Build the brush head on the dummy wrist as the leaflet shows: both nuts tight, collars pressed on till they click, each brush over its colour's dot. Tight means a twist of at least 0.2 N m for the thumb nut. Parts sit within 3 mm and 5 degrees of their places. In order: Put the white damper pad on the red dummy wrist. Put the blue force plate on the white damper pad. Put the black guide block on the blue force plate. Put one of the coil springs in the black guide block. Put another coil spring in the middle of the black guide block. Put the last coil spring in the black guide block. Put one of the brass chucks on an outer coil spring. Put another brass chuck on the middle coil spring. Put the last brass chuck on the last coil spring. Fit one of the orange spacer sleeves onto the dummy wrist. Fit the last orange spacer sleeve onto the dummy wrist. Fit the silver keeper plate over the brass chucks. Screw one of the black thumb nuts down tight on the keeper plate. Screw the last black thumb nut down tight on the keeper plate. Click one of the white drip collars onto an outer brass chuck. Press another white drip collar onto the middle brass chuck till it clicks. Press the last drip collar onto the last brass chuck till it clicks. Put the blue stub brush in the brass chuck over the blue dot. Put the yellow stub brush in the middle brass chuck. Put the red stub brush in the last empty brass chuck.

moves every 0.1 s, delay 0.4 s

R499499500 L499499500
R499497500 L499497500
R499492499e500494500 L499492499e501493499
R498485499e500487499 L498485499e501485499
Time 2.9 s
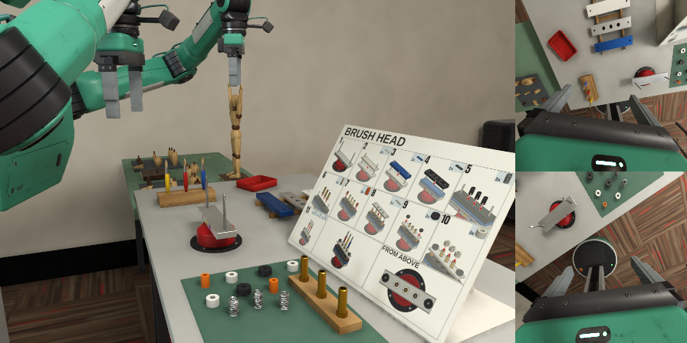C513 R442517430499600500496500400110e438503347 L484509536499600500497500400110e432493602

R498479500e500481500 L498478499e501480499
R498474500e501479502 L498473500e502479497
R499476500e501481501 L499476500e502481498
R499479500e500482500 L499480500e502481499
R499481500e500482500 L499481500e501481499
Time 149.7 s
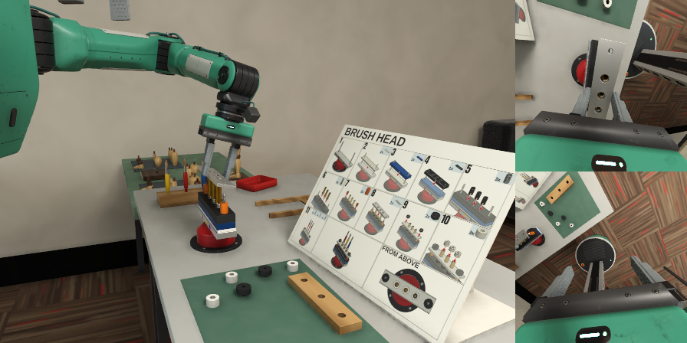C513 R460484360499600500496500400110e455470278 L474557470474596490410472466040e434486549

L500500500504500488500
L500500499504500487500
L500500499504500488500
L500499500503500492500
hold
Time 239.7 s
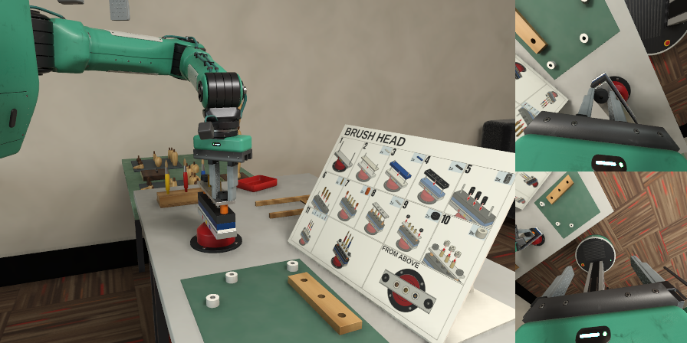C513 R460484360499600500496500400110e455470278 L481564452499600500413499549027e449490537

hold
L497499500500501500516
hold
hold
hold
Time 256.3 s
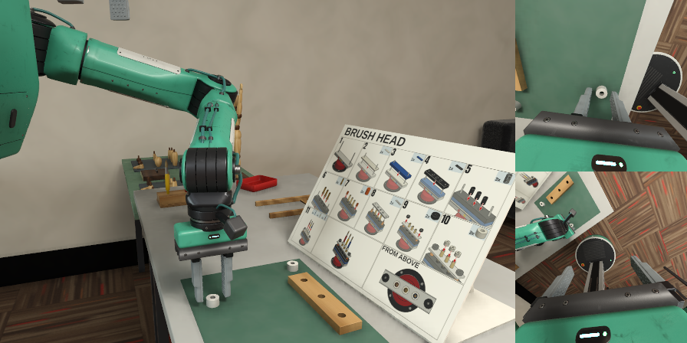C513 R460484360499600500496500400110e455470278 L479593404499600499406499466036e472515494

hold
hold
hold
hold
hold
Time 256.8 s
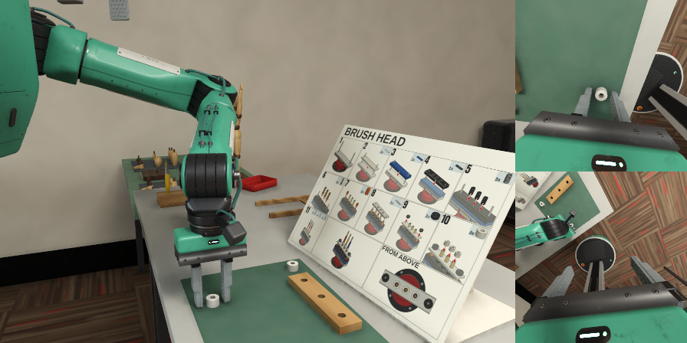C513 R460484360499600500496500400110e455470278 L479594404499600500406499466023e472514494

L499487501
L499474503498500499500
L499461511497500499500
L497457520496500499500
L498457529495500498500
L497461536495499499500e484477545
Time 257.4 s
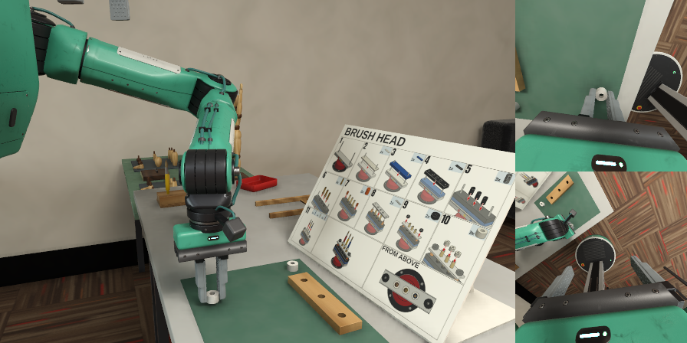C513 R460484360499600500496500400110e455470278 L479589405500600498406499466021e472512495

L496466541496500499500e479478548
L496469544496500499500e473479550
L496473546496500499500
L496475548496500498500
L496477548496500498500
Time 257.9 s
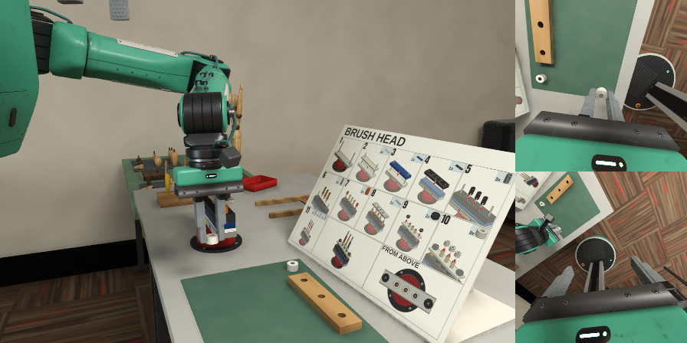C513 R460484360499600500496500400110e455470278 L478570418502600491406499466021e467503512

L496477549496500499500
L496479548495500499500
L496482549495500499500
L496488550496500499500
L495496546497500499500
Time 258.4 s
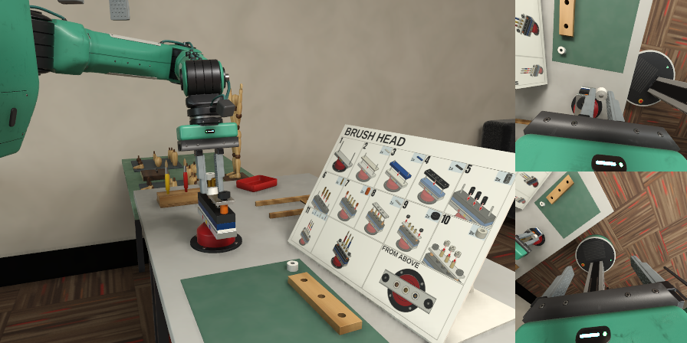C513 R460484360499600500496500400110e455470278 L476556443506598483406499466021e447493538

L497506530497499499500
L499514515
L500512504500500499500
L500505500
hold
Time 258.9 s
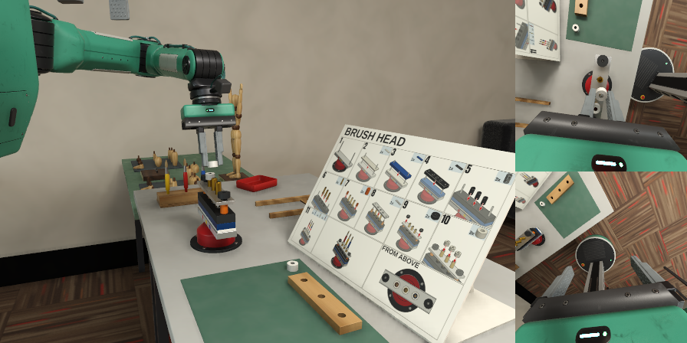C513 R459484360499600500496500400110e455470278 L473551469508596474406499465021e415488558

L498499499
hold
hold
hold
hold
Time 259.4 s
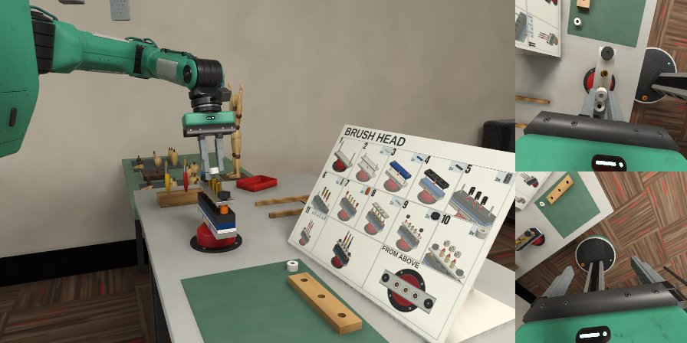C513 R460484360499600500496500400110e455470278 L473554471509596474406499465021e413489559

hold
L499499498
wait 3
L499501499
L499504499
L499505499
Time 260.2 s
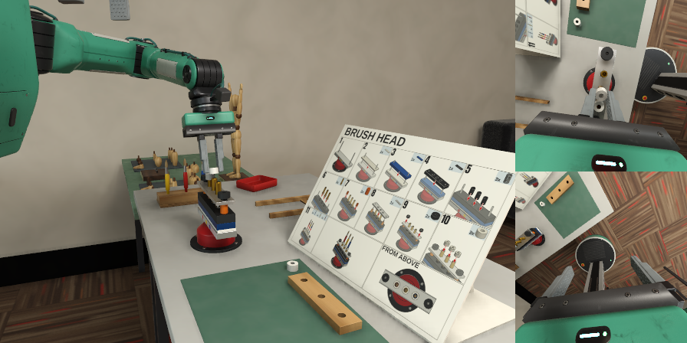C513 R460484360499600500496500400110e455470278 L474554470509596474406499465021e414489558

L499504499
L499502498
L499501497
L500500497e506496498
L500499497e506498497
L500499497501500500500e506499498
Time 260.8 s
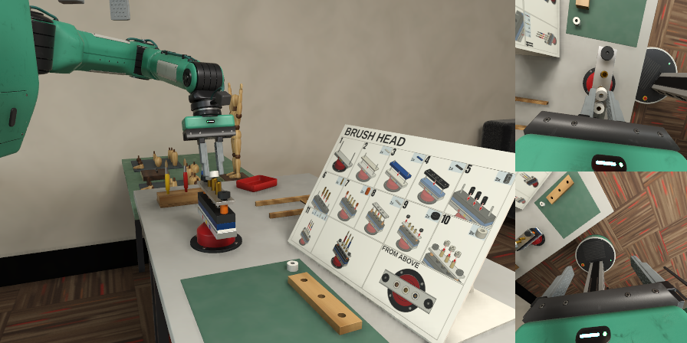C513 R460484360499600500496500400110e455470278 L474556470509596474406499465021e414490558

L499501498502500501500e508500497
L499501498506500502500e515501494
L499501499511500504500
L499501499513500505500
L499501499513500504500
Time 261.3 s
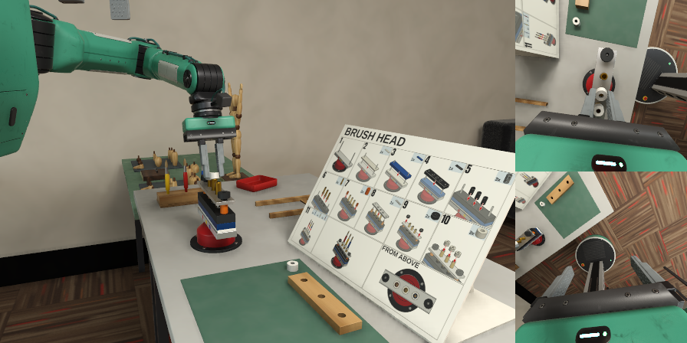C513 R460484360499600500496500400110e455470278 L474557469509596475406499465021e417489557

L499500499508500502500
hold
hold
L499501500501500501500
L499503500503500501500
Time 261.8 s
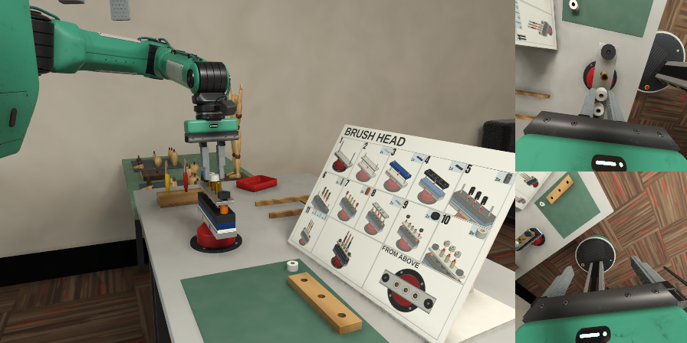C513 R460484360499600500496500400110e455470278 L474558469502600494406499465021e428489552

L499504499504500501500
L499503499503500501500
L499503499
L499503499
L499503499500500500500
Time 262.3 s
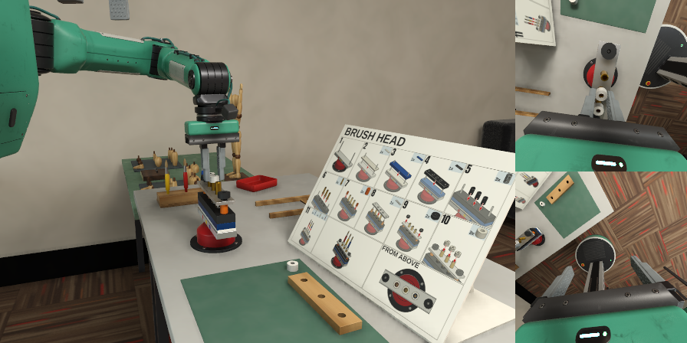C513 R459484360499600500496500400110e455470278 L474559469500600496406499465021e429490552

hold
L499502498
L499500498
L499497498
L499496498
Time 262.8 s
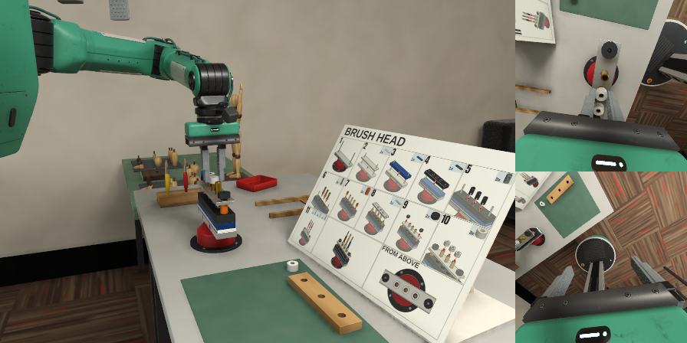C513 R459484360499600500496500400110e455470278 L474559470499600500406499465021e431490551

L499495498
L499495498
hold
L500497499
L500497499
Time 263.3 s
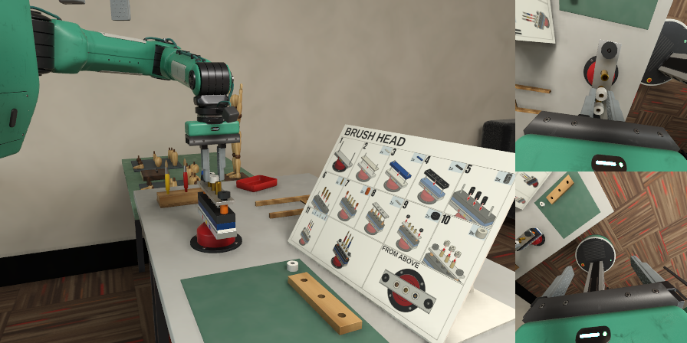C513 R460484360499600500496500400110e455470278 L474558469499600500406499465021e431490550

hold
hold
L499500498
L499502498
L499504498
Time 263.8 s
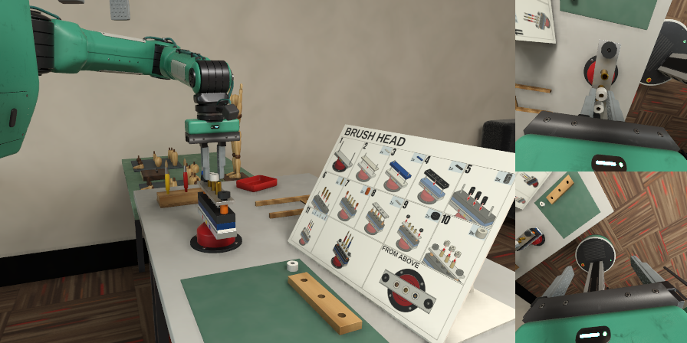C513 R460484360499600500496500400110e455470278 L474557470499600500406499465021e431489551

L500504498
L500503498
hold
L500503498
hold
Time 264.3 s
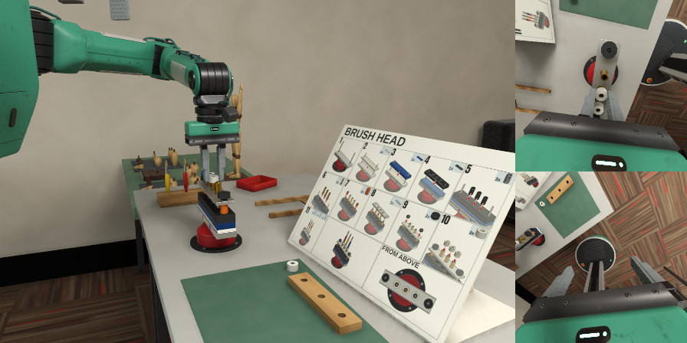C513 R460484360499600500496500400110e455470278 L474559470499600500406499465021e431490551

hold
L500503498499500500515
hold
hold
hold
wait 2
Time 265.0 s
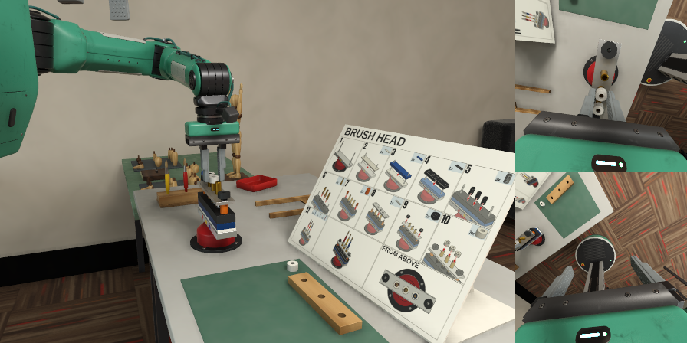C513 R460484360499600500496500400110e455470278 L474560469499600499406499465036e431490550

hold
L499499500
hold
hold
L500488498
L504478495
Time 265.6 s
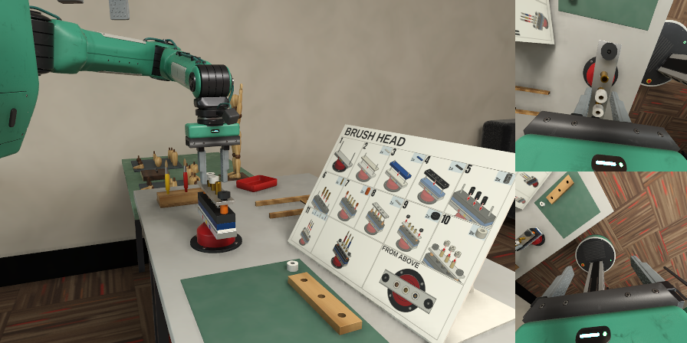C513 R460484360499600500496500400110e455470278 L474560469499600499406499465036e431490551

L517476484500499500500
L529482473501498500500
L537491466501498500500
L539499465500498500500e540500467
L538504465500498500500e537502466
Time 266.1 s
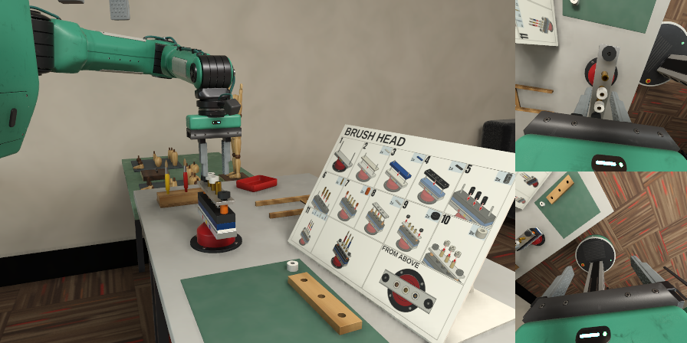C513 R459484360499600500496500400110e455470278 L475554468499600499406499465036e432489550

L537508466500498499500e535504463
L536515467500498499500
L534521470500498499500
L530531474500498499500
L526538478500498499500
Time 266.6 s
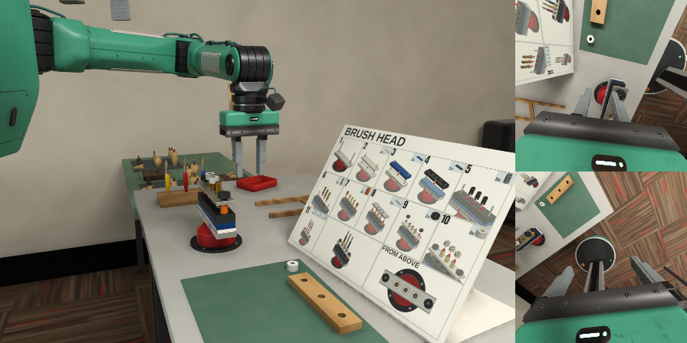C513 R460484360499600500496500400110e455470278 L498553449498600500408499461036e456489531

L517543485500498499500
L510544491499498499500e506521483
L504538497499498499500e503517489
L501525500
L499514501
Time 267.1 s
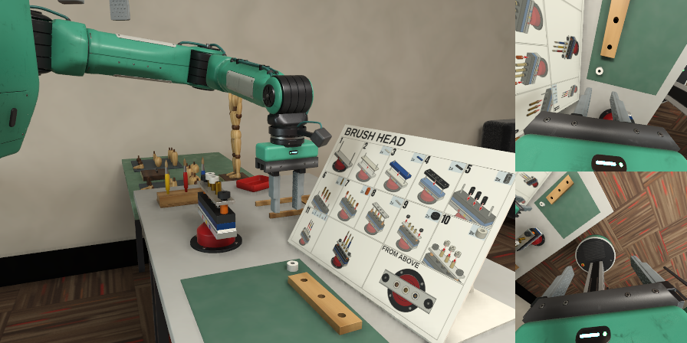C513 R460484360499600500496500400110e455470278 L514570436499600500409499458036e467498514

L499506500
hold
hold
hold
hold
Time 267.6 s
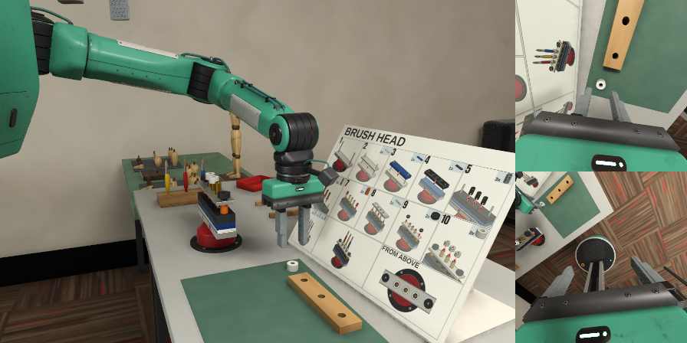C513 R460484360499600500496500400110e455470278 L515583435499600499410499456036e467504511

hold
hold
hold
L499499501
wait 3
L499509500
L499518500
L499522500
L499521500
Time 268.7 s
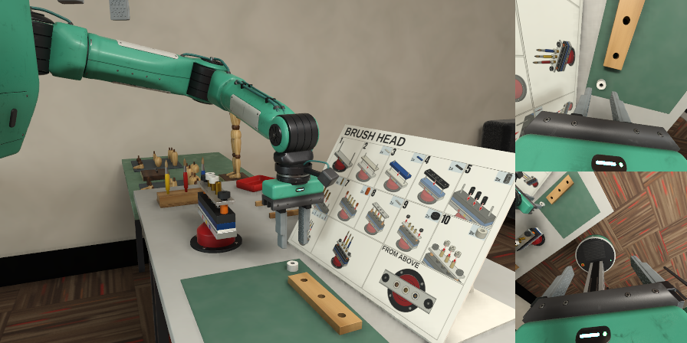C513 R460484360499600500496500400110e455470278 L515583435499600499410499456036e467504512

L499517500
L499512500
L499505500
hold
hold
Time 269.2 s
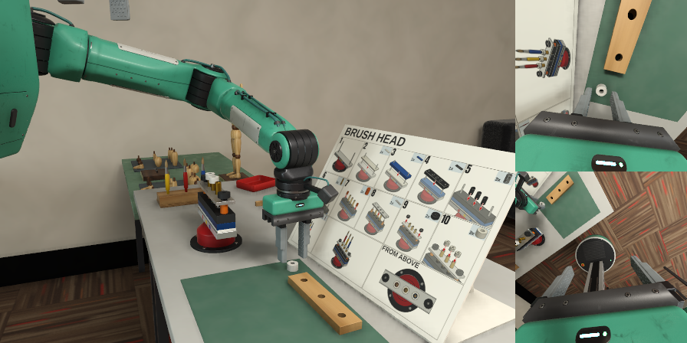C513 R460484360499600500496500400110e455470278 L515592435499600500410499456036e467509510

L499499501501500500464
hold
L499499500
hold
hold
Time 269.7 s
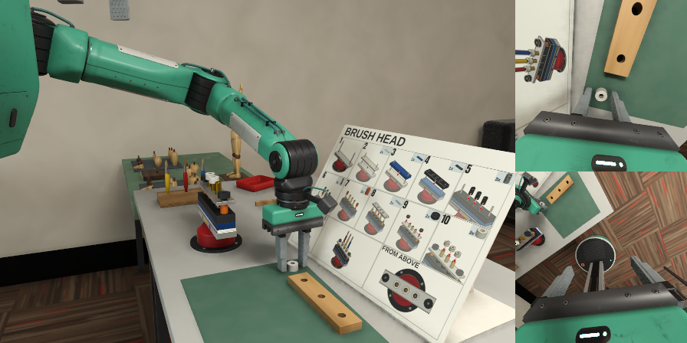C513 R460484360499600500496500400110e455470278 L515595435499600500410499456036e467510509

hold
L499487500499500500500
L498474500498500499500e500487507
L497460501496501498500e498480514
L494453503495502498500
L489449508495502498500
L483451512495502498500
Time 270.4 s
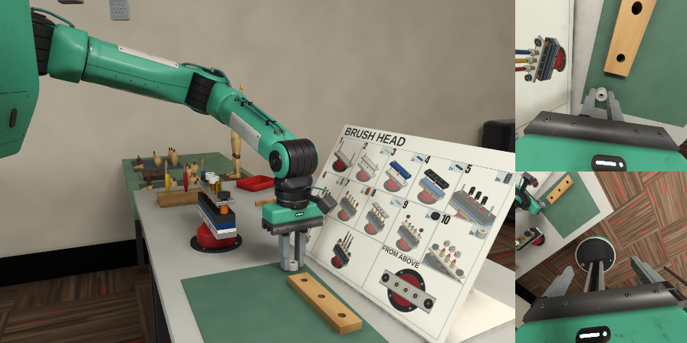C513 R460484360499600500496500400110e455470278 L515591435500600499410499456021e466507511

L477455516495502498500
L471460520495503499500e477481534
L466469524495503499500
L463475527495502499500
L460481529495502499500
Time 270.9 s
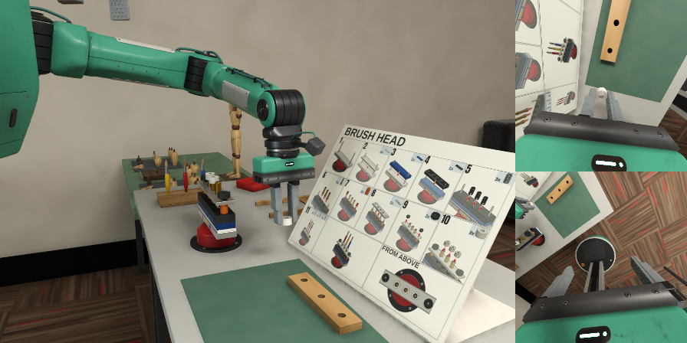C513 R460484360499600500496500400110e455470278 L510567439504599490409500459021e459497525

L459485530495502498500
L459491530495502498500
L462496528495502499500
L473505519496502500500
L485511510498501500500
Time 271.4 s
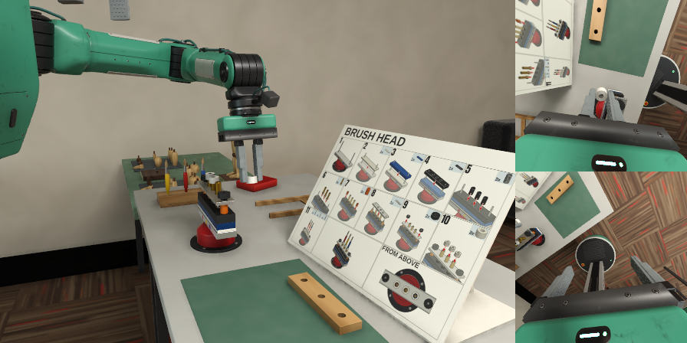C513 R460484360499600500496500400110e455470278 L491552452507598481407499463021e439491546

L495509503
L498504500
hold
hold
L499499500
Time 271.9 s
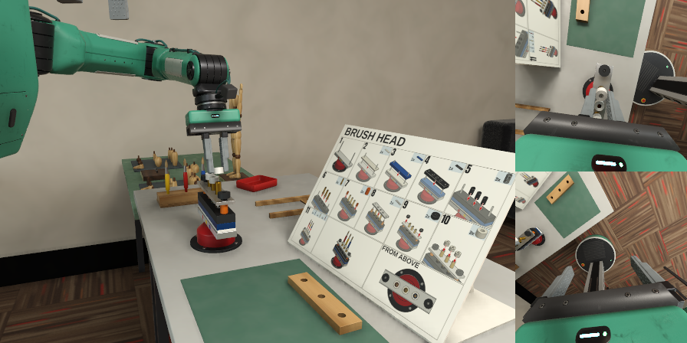C513 R459484360499600500496500400110e455470278 L476554462508596474406499465021e423491555

hold
hold
hold
hold
hold
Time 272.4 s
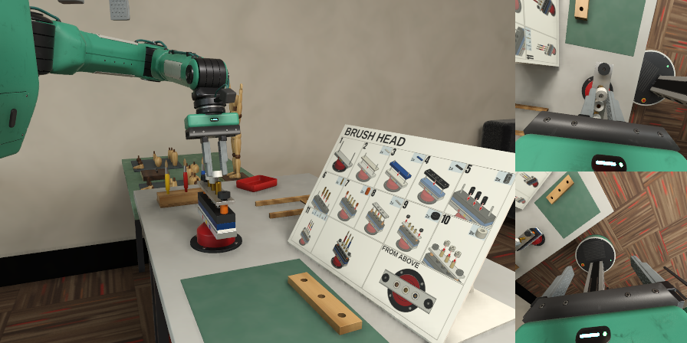C513 R459484360499600500496500400110e455470278 L476554463508596474406499465021e423491555

L499502499
L499504499
L499505499
L499504499
L499502498
L499500497
L500500497
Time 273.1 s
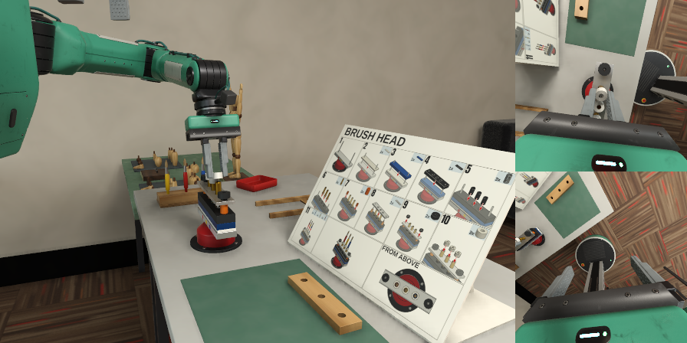C513 R460484360499600500496500400110e455470278 L476556462508596474406499465021e423492555

L500500497
L500500498
L499501498502500500500
L499501499507500502500e516497492
L499501499511500504500
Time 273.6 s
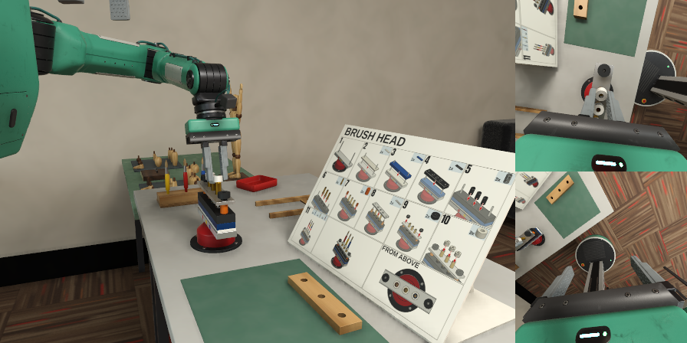C513 R460484360499600500496500400110e455470278 L477557462508596474406499465021e424493554

L499500500513500505500
L499500500513500504500
L499500500508500502500
L498500500503500501500
L498499500
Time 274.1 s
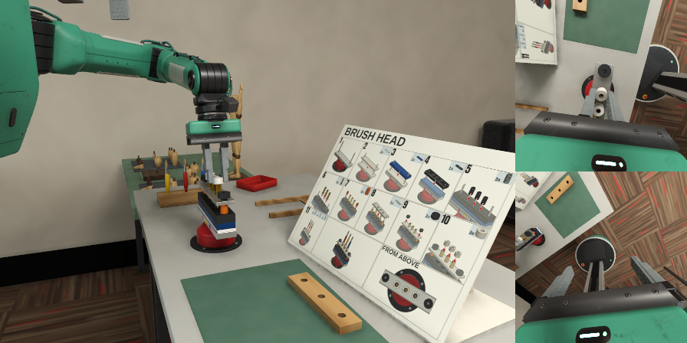C513 R460484360499600500496500400110e455470278 L477558461505598483406499465021e429492551

hold
hold
hold
L499500499
L499500499
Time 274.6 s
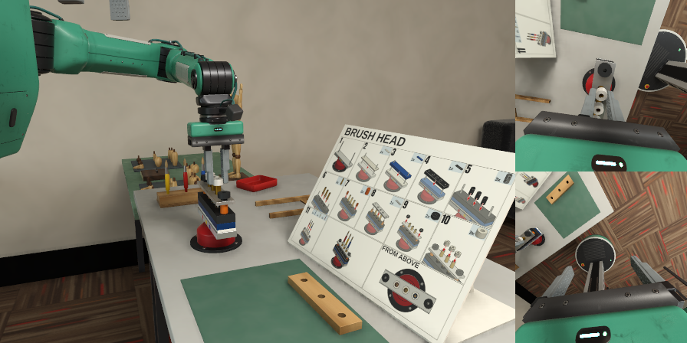C513 R460484360499600500496500400110e455470278 L477558462501600495406499465021e436492547

hold
L499499499
hold
hold
L499501499501500500500
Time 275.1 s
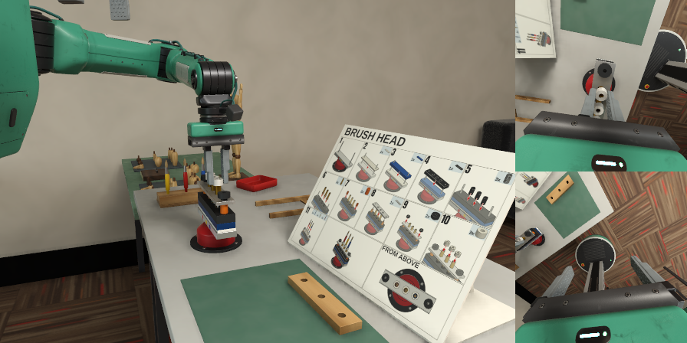C513 R460484360499600500496500400110e455470278 L477558461501600495406499465021e436492547

L499503499503500501500
L499504500504500501500
L499504500503500501500
hold
hold
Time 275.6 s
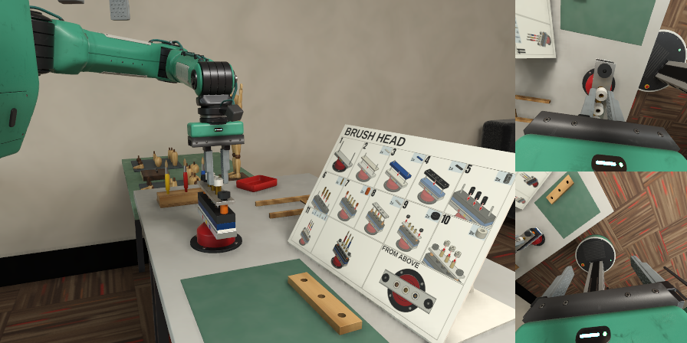C513 R460484360499600500496500400110e455470278 L477559461500600496406499465021e438492546

L499501499
L499498498
L499496498
L499495498
L499495498
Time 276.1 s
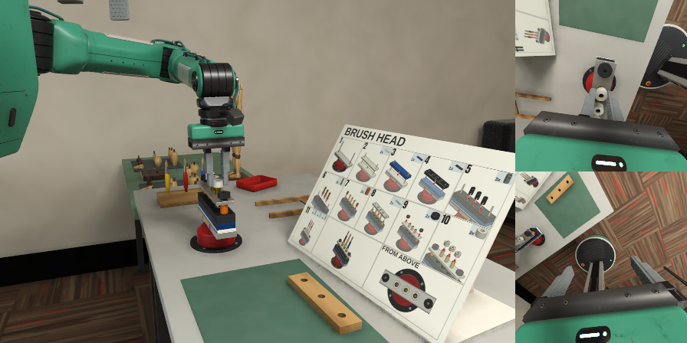C513 R459484360499600500496500400110e455470278 L477559462499600500406499465021e439492545

L499496499
hold
L500497498
hold
hold
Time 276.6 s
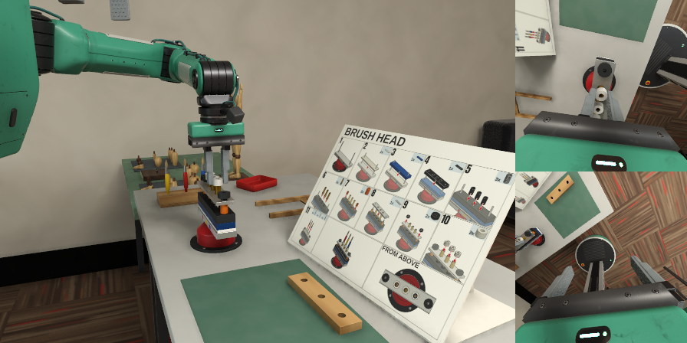C513 R460484360499600500496500400110e455470278 L477558462499600500406499465021e439492545

L499500499
L499502499
L499504499
L500504498500500500500
L500503498
L500503498
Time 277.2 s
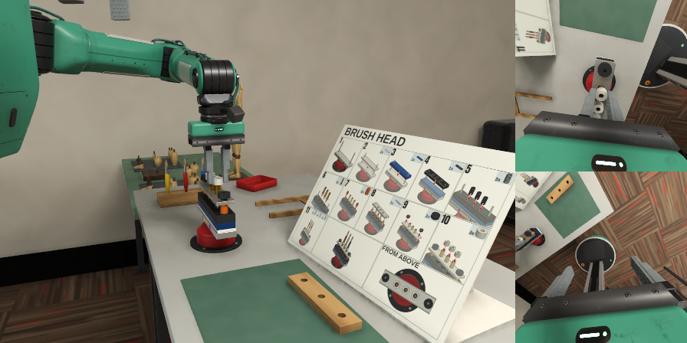C513 R460484360499600500496500400110e455470278 L477558462499600500406499465021e439492545

hold
hold
L499504499499500500515
hold
hold
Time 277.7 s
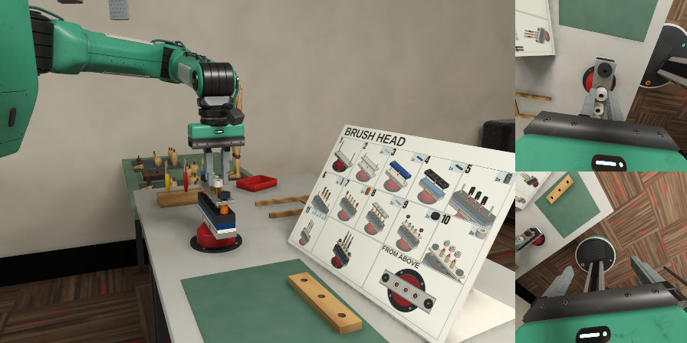C513 R459484360499600500496500400110e455470278 L477559462499600500406499465021e439492545

L499499499
hold
hold
hold
hold
L499488501
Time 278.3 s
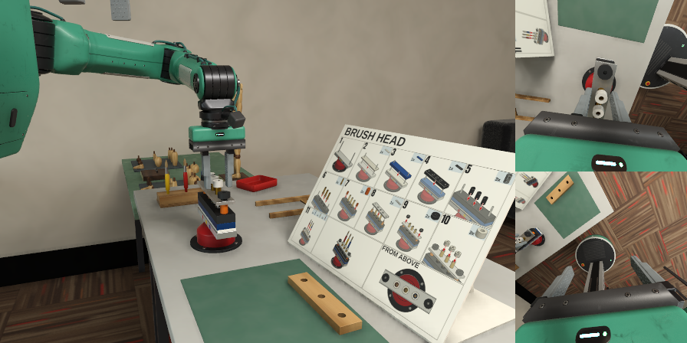C513 R460484360499600500496500400110e455470278 L477560461499600500406499465036e439493545

L498476505500500500490
L495469518
L491469531
L489476542
L489484548
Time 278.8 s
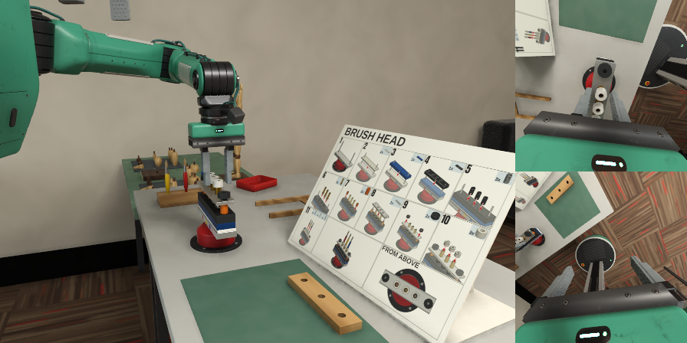C513 R460484360499600500496500400110e455470278 L477555462499600499406499465026e438491546

L489490551
L488493552
L488496551
L488497551
L488498551
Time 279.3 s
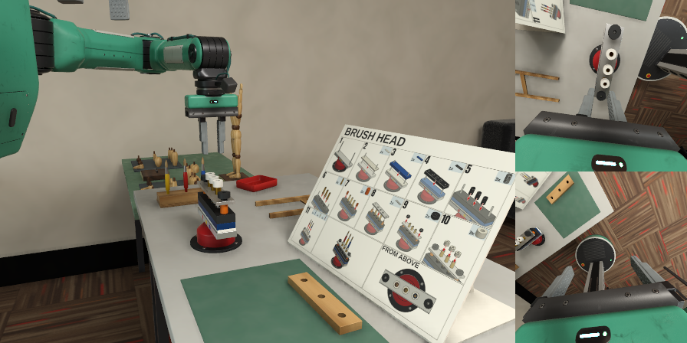C513 R459484360499600500496500400110e455470278 L471544484499600499406499465026e415486558

L488498551
L488498551
L488498551501500499500e462498502
L488499551e466500500
L488501551e470500500
